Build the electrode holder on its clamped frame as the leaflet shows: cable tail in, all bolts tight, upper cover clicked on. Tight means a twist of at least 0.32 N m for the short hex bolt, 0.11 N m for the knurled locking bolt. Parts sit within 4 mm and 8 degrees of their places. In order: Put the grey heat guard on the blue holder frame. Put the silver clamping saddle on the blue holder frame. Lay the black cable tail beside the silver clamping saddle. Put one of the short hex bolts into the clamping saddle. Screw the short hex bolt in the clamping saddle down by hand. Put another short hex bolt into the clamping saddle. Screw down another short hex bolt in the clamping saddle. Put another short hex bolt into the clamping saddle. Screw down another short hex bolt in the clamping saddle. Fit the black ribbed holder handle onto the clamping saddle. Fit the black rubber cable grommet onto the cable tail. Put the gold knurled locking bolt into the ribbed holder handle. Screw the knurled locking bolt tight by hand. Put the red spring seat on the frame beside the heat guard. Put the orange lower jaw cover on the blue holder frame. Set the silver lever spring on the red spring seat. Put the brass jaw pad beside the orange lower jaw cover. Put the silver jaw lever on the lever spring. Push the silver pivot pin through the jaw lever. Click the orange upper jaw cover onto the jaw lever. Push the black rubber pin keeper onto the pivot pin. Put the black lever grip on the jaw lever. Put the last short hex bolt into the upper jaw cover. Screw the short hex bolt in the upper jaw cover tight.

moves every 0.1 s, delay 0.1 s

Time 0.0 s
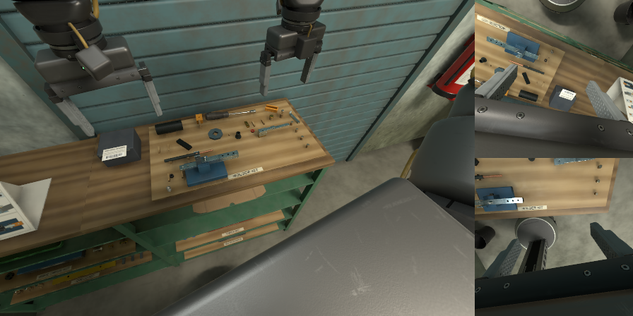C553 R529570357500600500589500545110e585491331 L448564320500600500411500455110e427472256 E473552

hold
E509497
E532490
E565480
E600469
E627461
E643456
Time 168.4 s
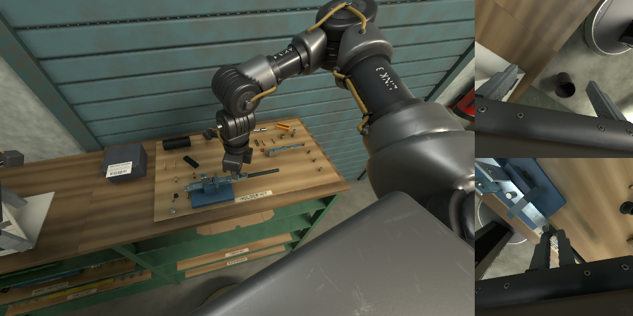C550 R499629339500600500527500596017e551536358 L385605291500600500564500423110e360512239 E473550

R500500500500462500500e498496499
R500500500500451500500
R500500500500450500500
R500500499500449500500
R500499500500455500483e499495499
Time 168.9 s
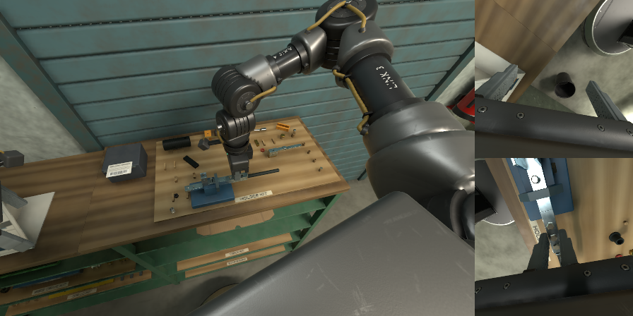C550 R499629339500600500470500595017e551535358 L385605291500600500564500423110e360512240 E473550

R500499500500487500500
R500500500500524500500
R500500500500546500500
R500500500500551500500e502502501
R500500500500552500500
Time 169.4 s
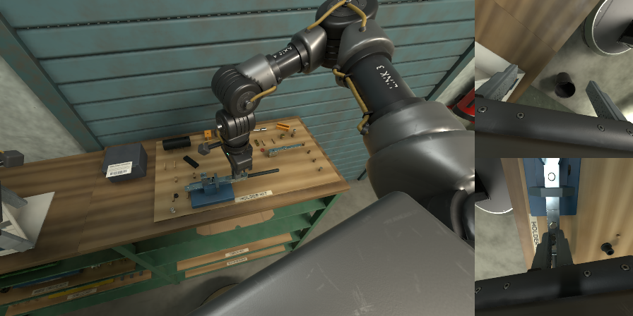C550 R499629339500600500466500594009e551534358 L385605291500600500564500423110e360512240 E473550

R500500500501548500510
R500500500501532500508
R500500500500511500500
R500500500500484500500
R500500500500462500500e501496500
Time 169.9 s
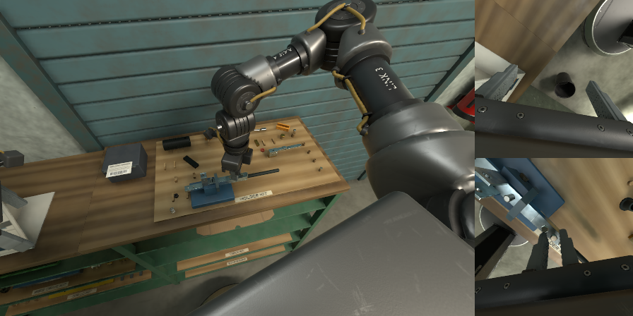C550 R499629339500600500528500596019e551536358 L385605291500600500564500423110e360512239 E473550

R501500500500451500500
R501500499500449500500
R500500499500449500500e499495499
R500500500500455500483
R500499500500487500500
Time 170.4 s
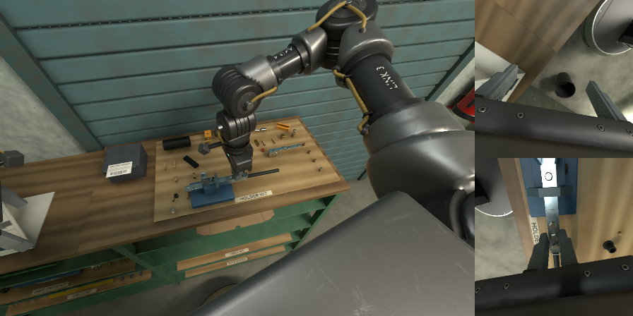C550 R499629339500600500454500589017e551534358 L385605291500600500564500423110e360512240 E473550

R500500500500524500500
R500500500500546500500
R500500500500550500500e499501500
R500500500500550500500
R500500500500547500510
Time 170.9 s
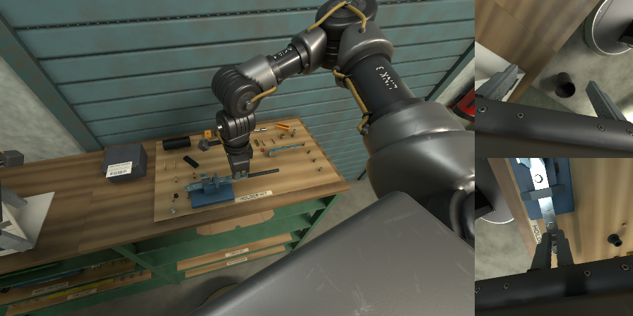C550 R499629339500600500483500599010e551535358 L385605291500600500564500423110e360512239 E473550

R500500500500532500507
R500500500500512500500
R500500500500484500500
R500500500500462500500
R500500500500451500500e499495499
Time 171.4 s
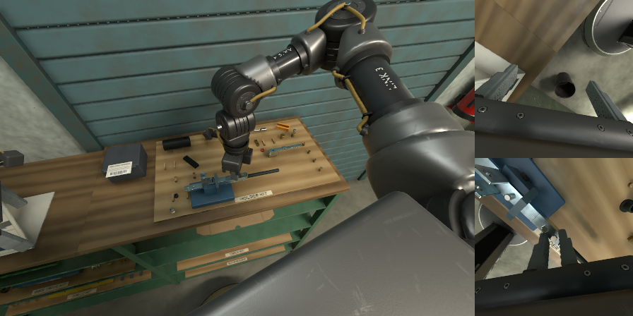C550 R499629339500600500513500599017e551536358 L385605291500600500564500423110e360512239 E473550

R501499500500449500500
R500499500500449500500
R500500499500455500483
R500500499500488500500
R500500500500524500500e500499500
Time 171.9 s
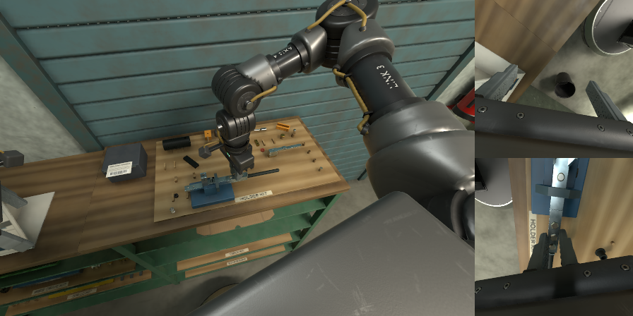C550 R499629339500600500441500581017e551534358 L385605291500600500564500423110e360512240 E473550

R500500500500546500500
R500500500500551500500
R500500500500551500500
R500500500500547500500e502501501
R500500500500532500500
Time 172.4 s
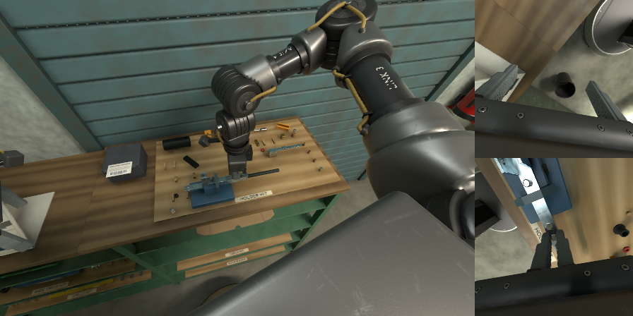C550 R499629339500600500500500600010e551535358 L385605291500600500564500423110e360512239 E473550

hold
R500500500500502500500
hold
hold
R500500500500501500510
R500500500500498500507
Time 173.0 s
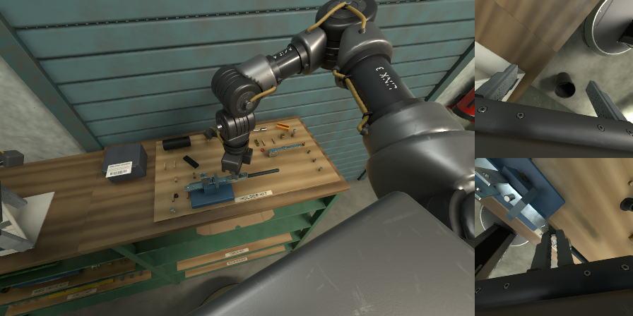C550 R499629339500600500528500596010e551535358 L385605291500600500564500423110e360512239 E473550

R500500500500481500500
R501500500500462500500
R501500500500451500500
R500500500500449500500e498495499
R500500500500450500500
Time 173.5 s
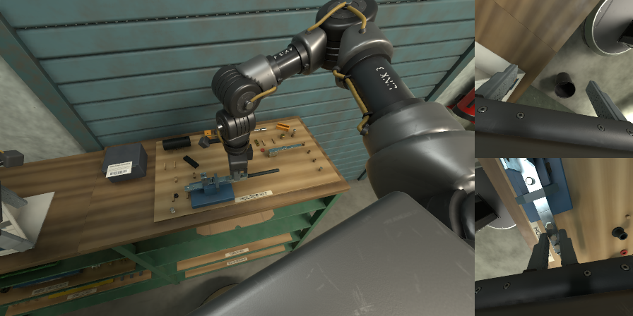C550 R499629339500600500478500598017e551535358 L385605291500600500564500423110e360512239 E473550

R500499500500456500483
R500500499500487500500
R500500500500524500500
R500500500500546500500e502501501
R500500500500550500500
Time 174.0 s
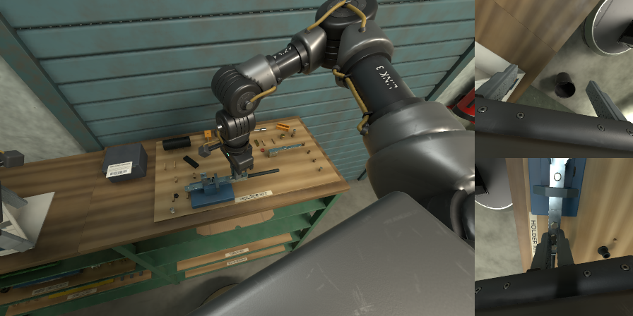C550 R499629339500600500466500594010e551535358 L385605291500600500564500423110e360512240 E473550

R500500500500551500500
R500500500500548500507
R500500500500532500500e500500500
R500500500501511500500
R500500500500484500500
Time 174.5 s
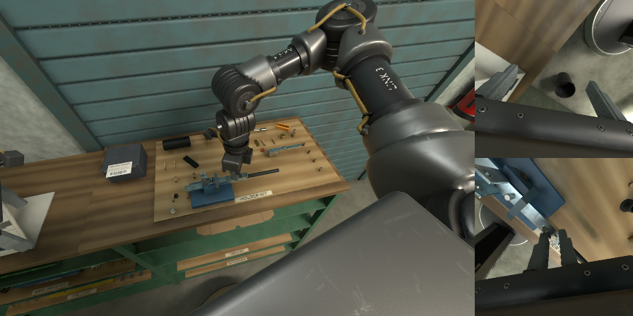C550 R499629339500600500528500596017e551535358 L385605291500600500564500423110e360512239 E473550

R500500499500463500500
R500500500500451500500
R500500500500448500500e498496499
R501500500500448500500
R500499500500456500483
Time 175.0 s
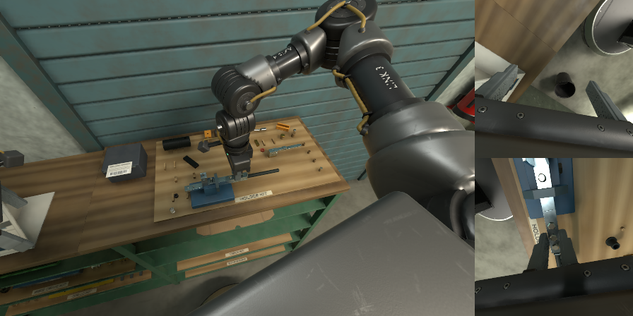C550 R499629339500600500454500589017e551534358 L385605291500600500564500423110e360512239 E473550

R500500500500488500500
R500500500500524500500e500499500
R500500500500546500500
R500500500500550500500
R500500500500551500500
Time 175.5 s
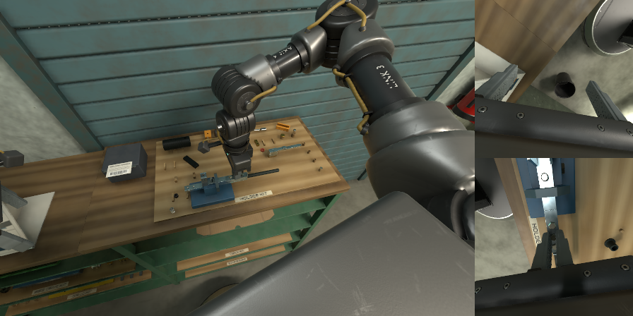C550 R499629339500600500475500597009e551534358 L385605291500600500564500423110e360512240 E473550

R500500500500548500510e502502501
R500500500500532500508
R500500500500510500500
R500500500500483500500
R500500500500463500500
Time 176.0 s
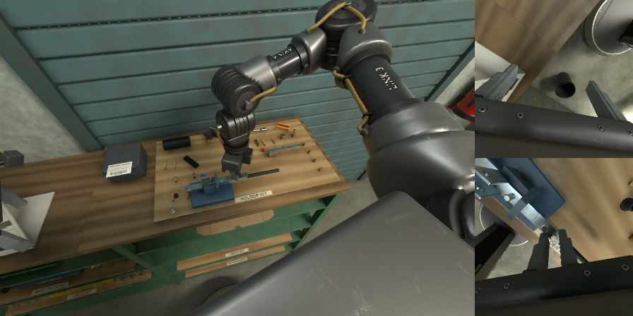C550 R499629339500600500526500597017e551535358 L385605291500600500564500423110e360512240 E473550

R500500500500452500500e498496499
R500500500500449500500
R500499500500449500500
R500500499500455500483
R500500500500488500500
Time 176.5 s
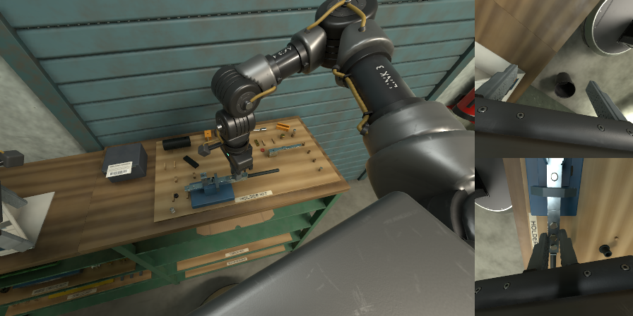C550 R499629339500600500446500584017e551534358 L385605291500600500564500423110e360512240 E473550

R500500500500524500500e500499500
R500500500500546500500
R500500500500550500500
R500500500500550500500
R500500500500548501510e502501500
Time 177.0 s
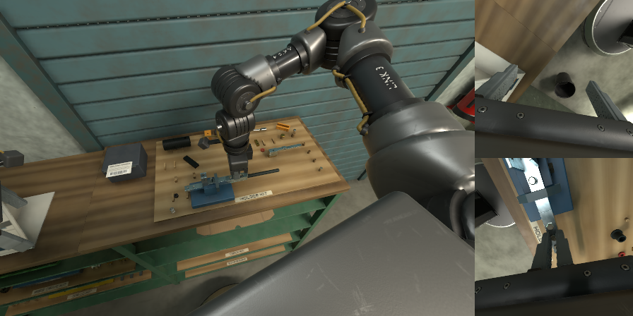C550 R499629339501600500500500600009e551535358 L385605291500600500564500423110e360512239 E473550

R500500500500532501508
R500500500500511500500
R500499500500484500500
R500499500500463500500
R501500500500451500500
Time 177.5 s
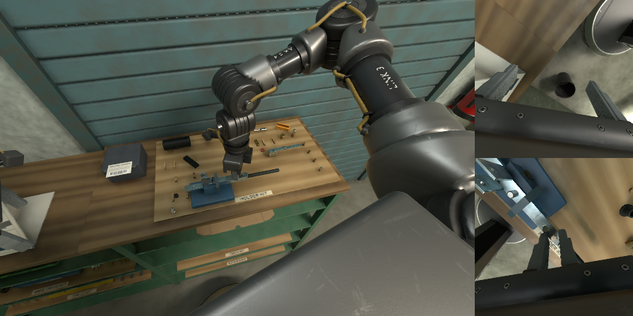C550 R499629339500600500514500599017e551535358 L385605291500600500564500423110e360512239 E473550

R501500500500448500500
R500500500500448500500e498495499
R500500500500456500483
R500500500500488500500
R500500499500524500500
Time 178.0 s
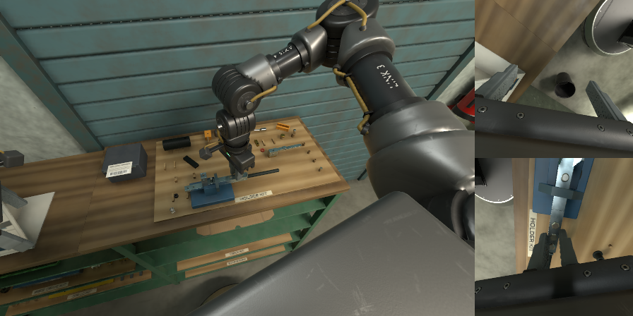C550 R499629339500600500439500580010e551534358 L385605291500600500564500423110e360512240 E473550

R500500500501546500500
R500500500500551500500e500500500
R500500500500551500500
R500500500500548500500
R500500500500531500500
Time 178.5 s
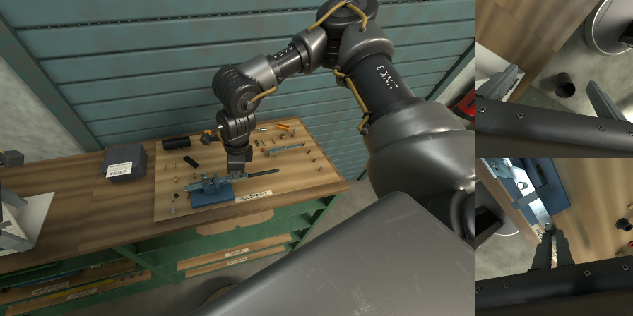C550 R499629339500600500517500599009e551535358 L385605291500600500564500423110e360512240 E473550

R500500500500513500500
hold
hold
R500500500500501500510
R500500500500498500508
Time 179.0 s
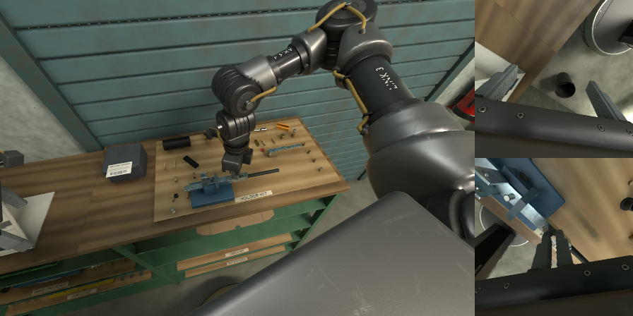C550 R499629339500600500528500596009e551535358 L385605291500600500564500423110e360512240 E473550

R500500500500481500500
R500500500500462500500
R500500500500452500500e499495499
R500500500500450500500
R500499500500448500500
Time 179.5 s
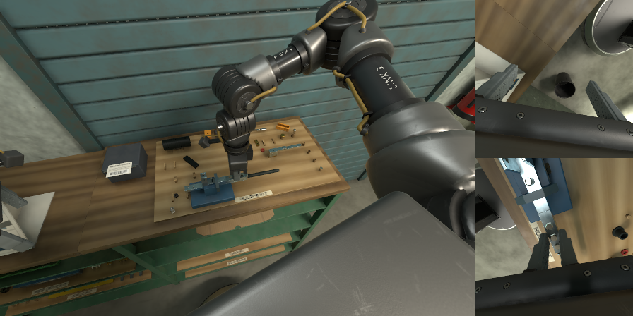C550 R499629339500600500479500598017e551535358 L385605291500600500564500423110e360512239 E473550

R500499499500454500483
R500500500500487500500
R500500500500524500500e499501500
R500500500500546500500
R500500500500551500500
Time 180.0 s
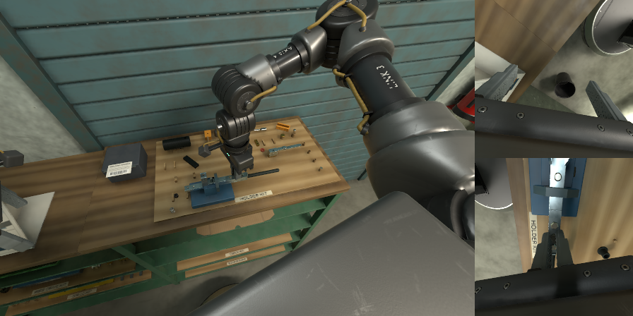C550 R499629339500600500466500594009e551535358 L385605291500600500564500423110e360512240 E473550

R500500500500551500500e500501500
R500500500500548500510
R500500500500532500508
R500500500500512500500
R501500500500484500500
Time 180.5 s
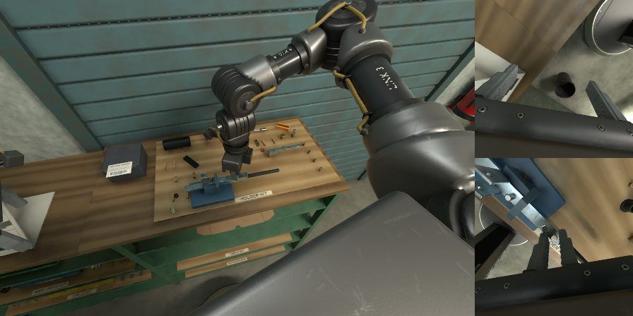C550 R499629339500600500528500596017e551535358 L385605291500600500564500423110e360512240 E473550

R501500500500462500500
R500500500500451500500
R500500500500449500500e498495499
R500500500500449500500
R500499500500454500483
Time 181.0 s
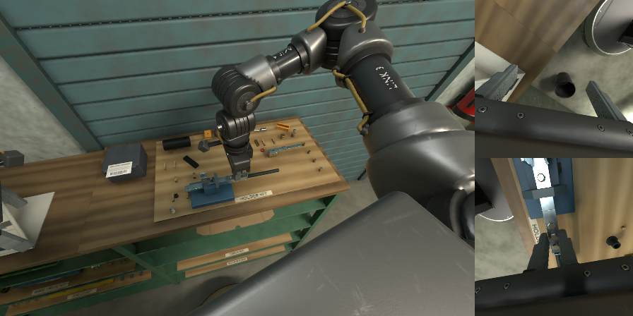C550 R499629339500600500454500589017e551534358 L385605291500600500564500423110e360512240 E473550

R500500499500488500500
R500500500500525500500
R500500500500546500500e500501500
R500500500500551500500
R500500500500550500500
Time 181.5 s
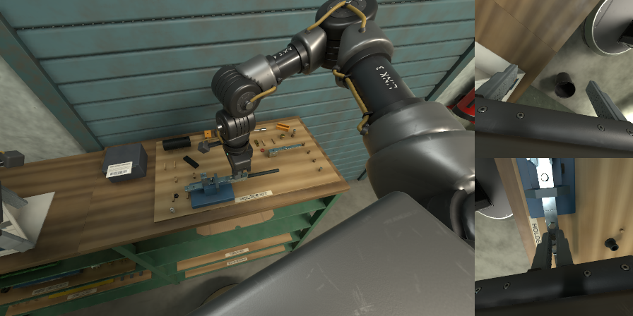C550 R499629339500600500475500597009e551535358 L385605291500600500564500423110e360512240 E473550

R500500500500548500510
R500500500500532500508
R500500500500511500500
R500500500500483500500e501496500
R500500500500462500500
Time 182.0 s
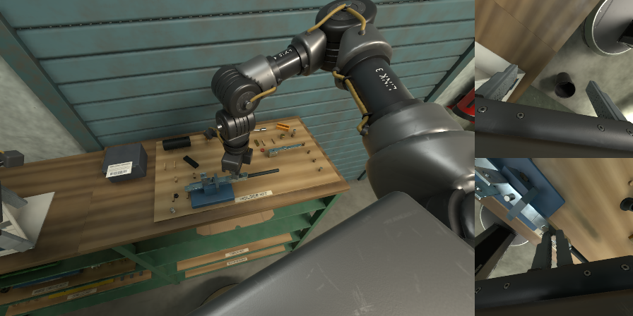C550 R499629339500600500526500597009e551536358 L385605291500600500564500423110e360512240 E473550

R500500500500451500500
R500500500500449500500
R500500500500449500500e499495499
R500500500500456500483
R500500500500489500500
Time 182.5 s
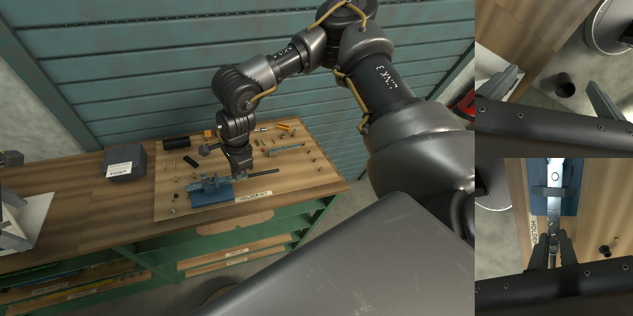C550 R499629339500600500446500584011e551534358 L385605291500600500564500423110e360512239 E473550

R500500500500524500500
R500500500500546500500e502500501
R500500500500550500500
R500500500501550500500
R500500500501547500510
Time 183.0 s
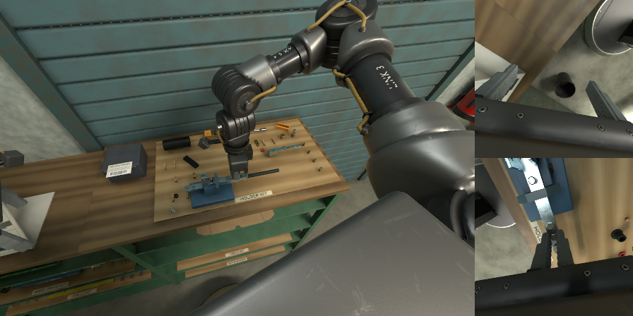C550 R499629339500600500500500600010e551535358 L385605291500600500564500423110e360512240 E473550

R500500500500533500507
R500499500500511500500
R501500500500484500500
R500500500500462500500e501496500
R500500499499451500500
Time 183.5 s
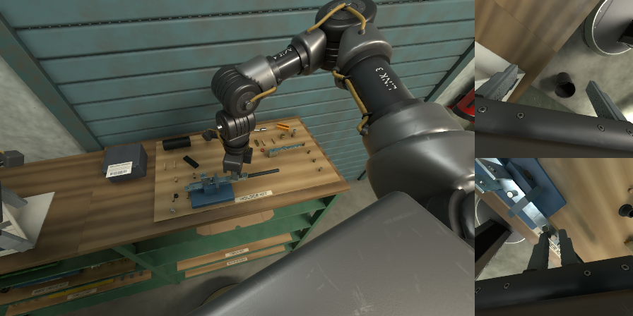C550 R499629339500600500514500599017e551536358 L385605291500600500564500423110e360512240 E473550

R500499500500448500500
R500500500500449500500e499495499
R500500500500456500483
R500500499500488500500
R500500500500524500500
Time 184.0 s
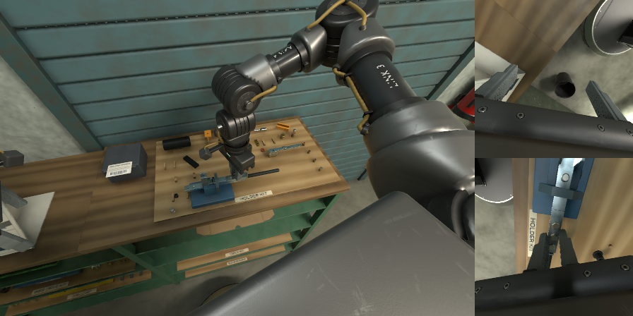C550 R499629339500600500440500580014e551534358 L385605291500600500564500423110e360512239 E473550

R500500500500546500500
R501500500500551500500e502502501
R501500500500550500500
R501500500500547500500
R500500500500532500500
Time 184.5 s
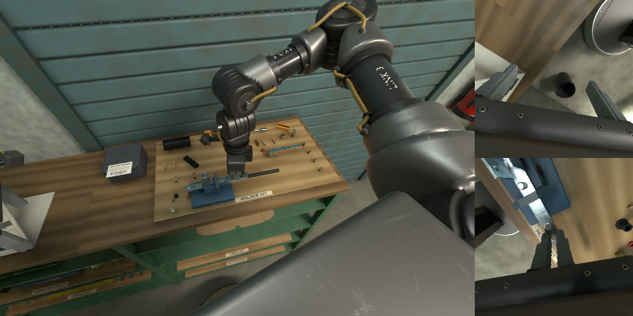C550 R499629339500600500509500600010e551535358 L385605291500600500564500423110e360512240 E473550

R500500500
hold
hold
R500500500500501500510
R500500500500498500508
R500500500500481500500
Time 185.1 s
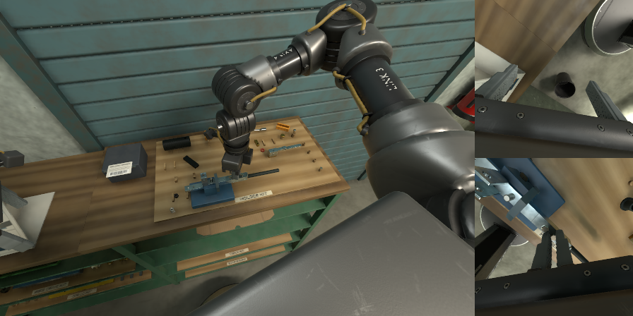C550 R499629339500600500529500596009e551536358 L385605291500600500564500423110e360512240 E473550

R500500500500462500500e499495499
R500500500500452500500
R500499500500449500500
R500499499500449500500
R500500500500455500483e498495499
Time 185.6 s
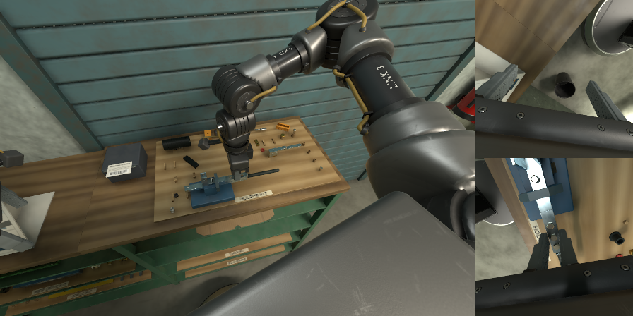C550 R499629339500600500471500596017e551534358 L385605291500600500564500423110e360512239 E473550

R500500500500488500500
R500500500500524500500
R500500500500546500500
R500500500500550500500
R500500500500551500500e502502501
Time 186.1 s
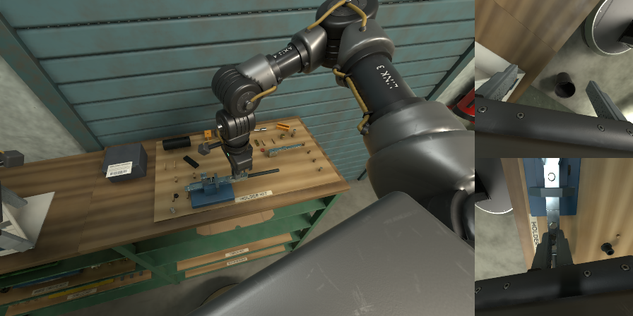C550 R499629339500600500466500594009e551534358 L385605291500600500564500423110e360512239 E473550

R500500500501547500510
R500500500501532500508
R500500500500511500500
R501500500499484500500
R501500500500463500500
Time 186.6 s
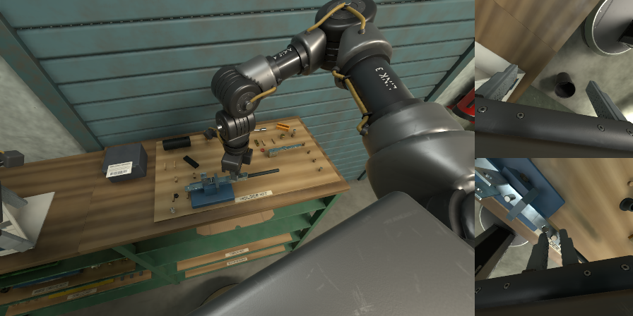C550 R499629339500600500526500597017e551536358 L385605291500600500564500423110e360512240 E473550

R500500500500451500500e499495499
R500500500500449500500
R500500500500448500500
R500500499500455500483
R500500500500487500500
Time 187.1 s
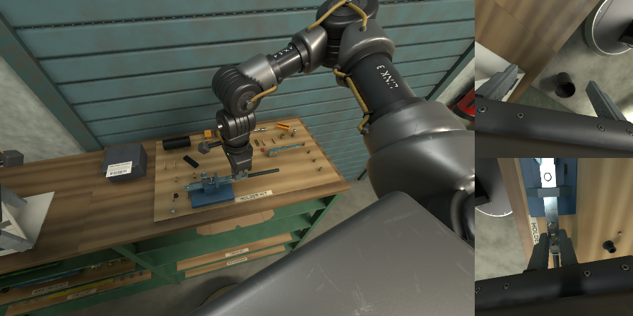C550 R499629339500600500454500589017e551534358 L385605291500600500564500423110e360512240 E473550

R500500500500524500500e499499500
R500500500500546500500
R500500500500551500500
R500500500500551500500
R500500500500548500508e500501500
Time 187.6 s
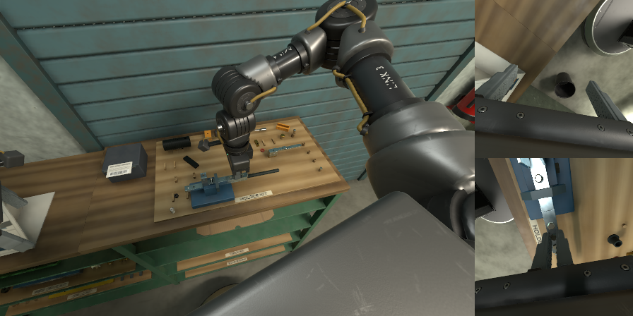C550 R499629339500600500483500599009e551535358 L385605291500600500564500423110e360512240 E473550

R500500500500532500500
R500500500500512500500
R500499500500484500500
R500500500500463500500
R500500500500451500500
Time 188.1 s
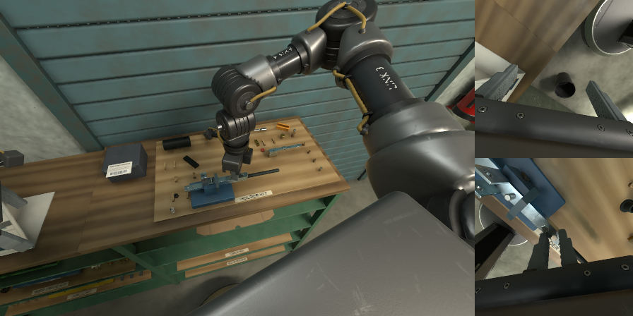C550 R499629339500600500521500598017e551535358 L385605291500600500564500423110e360512240 E473550

R500500500500449500500e498496499
R500499500500449500500
R500499499500455500483
R501500499500488500500
R501500500500524500500
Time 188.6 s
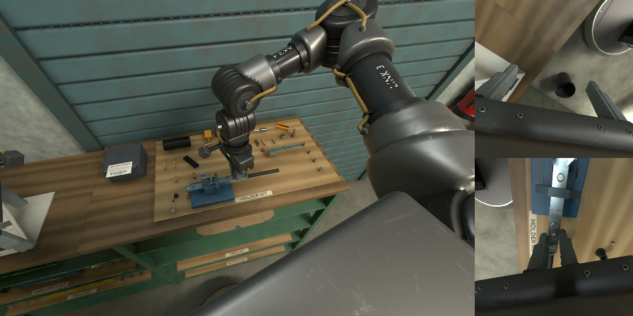C550 R499629339500600500441500581017e551534358 L385605291500600500564500423110e360512240 E473550

R501500500500546500500e500502500
R500500500500551500500
R500500500500551500500
R500500500500547500508e502502501
R500500500500532500500
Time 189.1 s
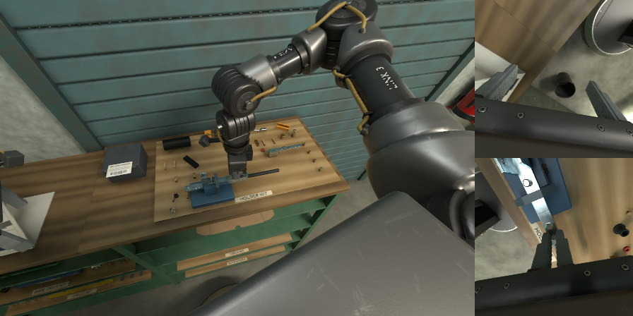C550 R499629339500600500509500600009e551536358 L385605291500600500564500423110e360512240 E473550

R500500500500511500500
R500500500500484500500
R500500500500463500500
R500500500500451500500e498496499
R500500500500449500500
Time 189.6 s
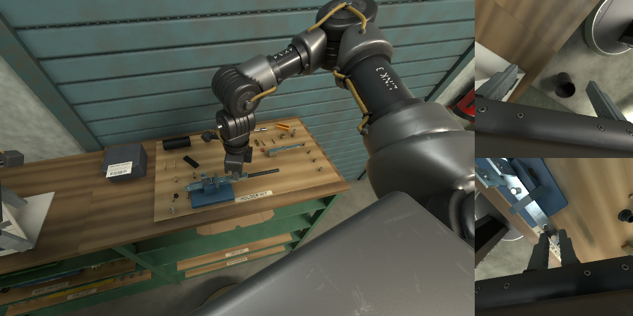C550 R499629339500600500496500600017e551535358 L385605291500600500564500423110e360512239 E473550

R500500500500449500500
R500500499500455500483
R500500500500488500500e500498500
R500500500500524500500
R500500500500546500500
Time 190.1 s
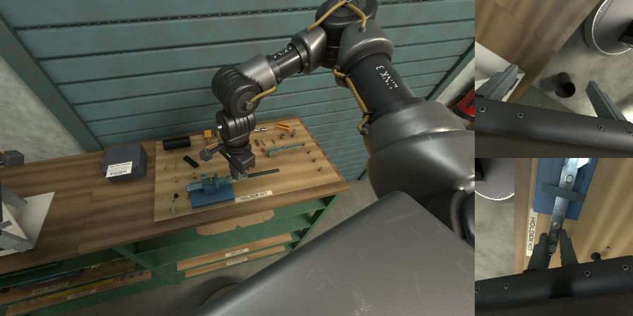C550 R499629339500600500439500580011e551534358 L385605291500600500564500423110e360512239 E473550

R500500500500551500500e500502500
R500500500500550500500
R500500500500547500500
R500500500500532500500
hold
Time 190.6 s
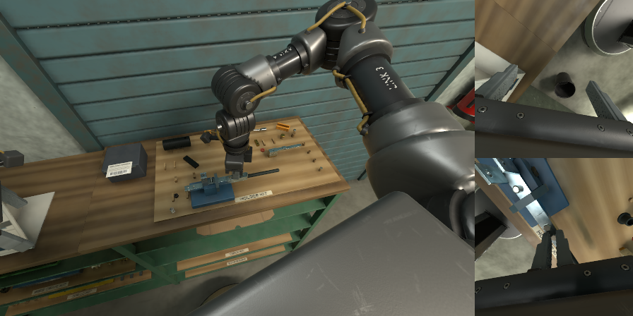C550 R499629339500600500517500599009e551535358 L385605291500600500564500423110e360512240 E473550

hold
hold
R500500500500501500510
R500500500500498500508
R500500500500481500500
R500500500500462500500e498496499
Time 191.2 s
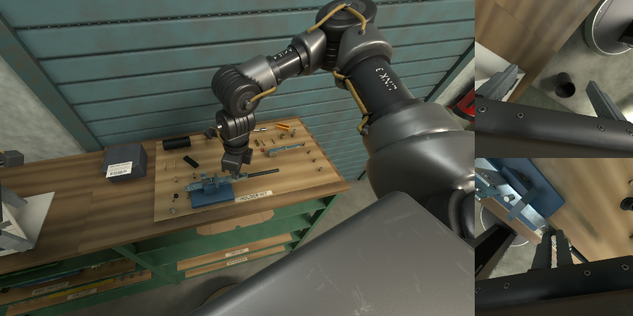C550 R499629339500600500526500597018e551536358 L385605291500600500564500423110e360512240 E473550

R501500500500451500500
R501499500500450500500
R500499499500449500500
R500500500500455500483e498496499
R500500500500488500500
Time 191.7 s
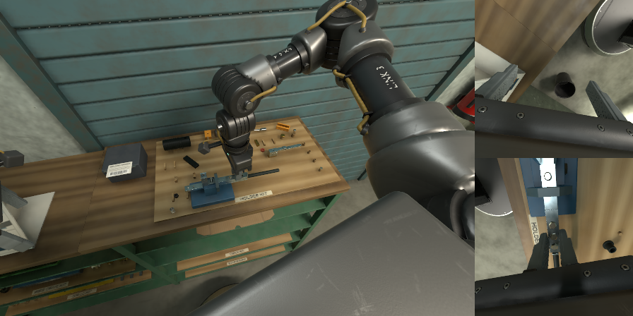C550 R499629339501600500454500589017e551535358 L385605291500600500564500423110e360512240 E473550

R500500500500524500500
R500500500500546500500
R500500500500550501500e502500500
R500500500501551501500
R500500500500547500510
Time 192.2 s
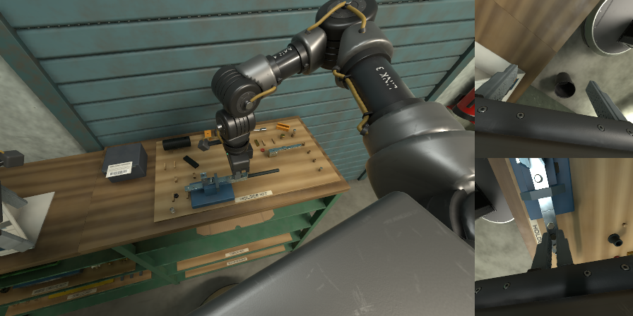C550 R499629339500600500484500599009e551535358 L385605291500600500564500423110e360512239 E473550

R500500500500531500508
R500500500500511500500
R500500500500484500500
R500500499500463500500
R500500499500451500500
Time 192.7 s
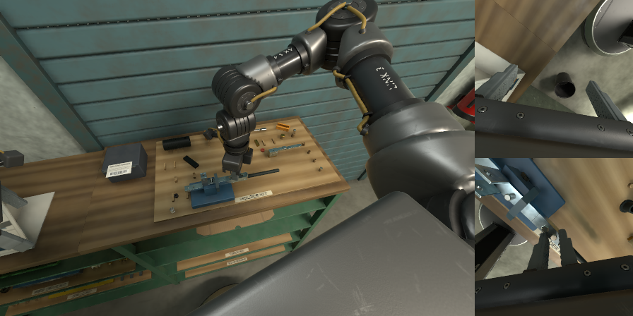C550 R499629339500600500521500598017e551535358 L385605291500600500564500423110e360512239 E473550

R501500500500449500500e497495498
R500500500500449500500
R500499500500454500483
R500500500500488500500
R501500500500525500500
